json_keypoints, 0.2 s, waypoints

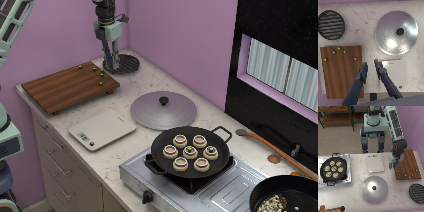R 584 137 203, 9 1 -100, 24 -97 1, 26. Base. Camera -231 -1235 1101, 50 65 -57, 80 -60 2
{"arm": {"points": [573.3, 135.3, 322.5, 578.1, 158.9, 202.7, 589.1, 114.6, 203.1]}, "base": [0.0, 0.0, 0.000]}

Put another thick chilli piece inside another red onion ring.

{"arm": {"points": [572.6, 183.6, 303.2, 574.6, 208.0, 183.5, 588.8, 164.6, 183.6]}, "base": [-0.1, 0.1, 0.000]}
